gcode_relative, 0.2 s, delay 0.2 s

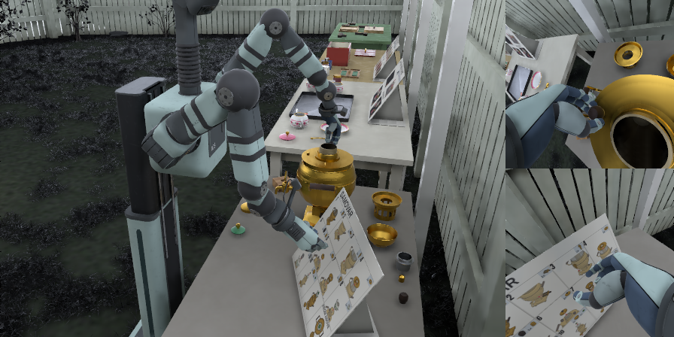R 474 -189 932, 36 73 -58, 70 -62 -35, 20, tips 12 17 104, 13 62 105, 5 37 62, -8 33 56. L 432 349 975, -15 -31 -94, -39 -86 34, 20, tips 13 -24 104, 20 -58 105, 4 -54 104, -8 -34 49. Base. Camera 570 -1180 1611, -24 87 -44, 96 27 0

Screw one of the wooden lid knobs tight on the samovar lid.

T1 G91 G1 X0.0 Y0.4 Z0.1 A0.0 B0.0 C0.0 S19.8
T2 G91 G1 X0.3 Y-0.3 Z-0.2 A-0.2 B0.0 C-22.5 S4.6
T2 M100 (thumb) 0.4 -4.0 -2.5
T2 M100 (index) -0.2 1.7 -0.6
T2 M100 (middle) 0.5 3.1 -0.6
T2 M100 (ring) 0.0 -1.0 -0.9
